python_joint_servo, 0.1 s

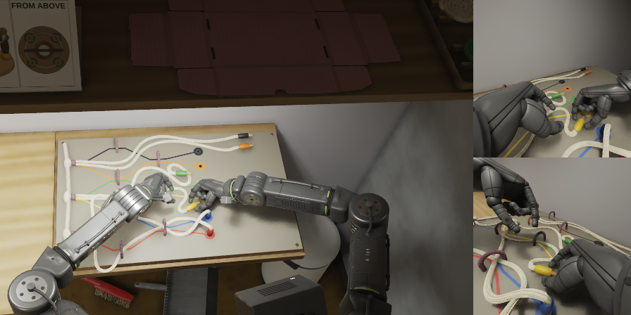R joints 84 35 -105 89 85 -23 49, 580 -18 12, -17 55 -82, 95 30 0, 8, tips 13 26 104, 13 57 106, 5 37 62, -8 34 55, -18 33 50. L joints 82 42 -89 97 71 -38 66, 588 50 80, -8 -57 -82, -99 14 0, 13, tips 12 -22 104, 13 -58 105, 5 -36 62, -8 -34 56, -18 -33 50. Torso joints 688. Base. Camera -134 275 1385, 50 -27 -82, -28 -95 14
right.servo_j([1.472, 0.612, -1.826, 1.548, 1.492, -0.396, 0.861])
right.gripper.move(0.008)
right.move_thumb(0.013, 0.026, 0.104)
right.move_index(0.013, 0.057, 0.106)
right.move_middle(0.005, 0.037, 0.062)
right.move_ring(-0.008, 0.034, 0.055)
right.move_little(-0.018, 0.033, 0.050)
left.servo_j([1.430, 0.738, -1.560, 1.696, 1.241, -0.656, 1.148])
left.gripper.move(0.013)
left.move_thumb(0.012, -0.022, 0.104)
left.move_index(0.013, -0.058, 0.105)
left.move_middle(0.005, -0.036, 0.062)
left.move_ring(-0.008, -0.034, 0.056)
left.move_little(-0.018, -0.033, 0.050)
torso.move(0.688)
base.move(0.000, 0.000, 0.000)

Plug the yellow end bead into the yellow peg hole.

right.servo_j([1.471, 0.611, -1.826, 1.547, 1.493, -0.397, 0.860])
right.gripper.move(0.005)
right.move_thumb(0.013, 0.029, 0.105)
right.move_index(0.013, 0.056, 0.105)
right.move_middle(0.005, 0.037, 0.063)
right.move_little(-0.018, 0.033, 0.051)
left.servo_j([1.430, 0.737, -1.560, 1.693, 1.243, -0.656, 1.146])
left.gripper.move(0.012)
left.move_thumb(0.012, -0.022, 0.105)
left.move_index(0.012, -0.057, 0.105)
left.move_ring(-0.008, -0.033, 0.055)
left.move_little(-0.017, -0.033, 0.050)
